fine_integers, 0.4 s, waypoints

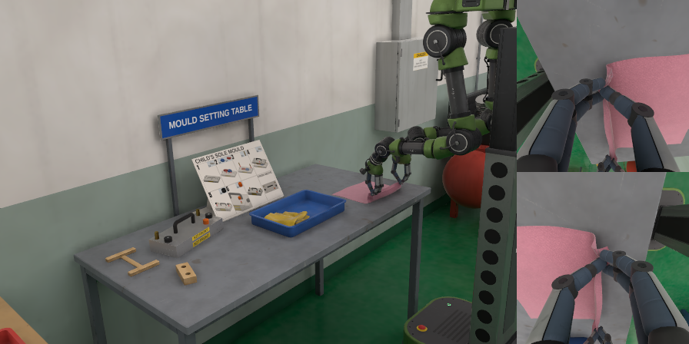R 376 -7 58, 0 0 -100, -99 -11 0, 0, tips 0 -4 145, 12 4 147, -12 5 147. L 385 204 57, 0 0 -100, 97 -23 0, 0, tips 0 4 146, 12 -5 147, -12 -5 147. Base. Camera -810 1998 833, 70 -64 -30, -69 -73 -5
37584,-669,5768,-23394,20962,18,0,0,-361,14499,1151,439,14674,-1152,465,14721,38544,20444,5700,24641,19438,20,0,0,443,14563,1151,-491,14677,-1152,-461,14746,0,0,0

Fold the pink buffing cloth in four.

37979,-648,6184,-23400,20963,-6,0,0,2494,12539,1151,-1875,13349,-1152,-2031,13266,38894,20409,6109,24649,19438,4,0,0,-2583,12490,1152,1841,13293,-1152,2164,13199,-1,11,-1
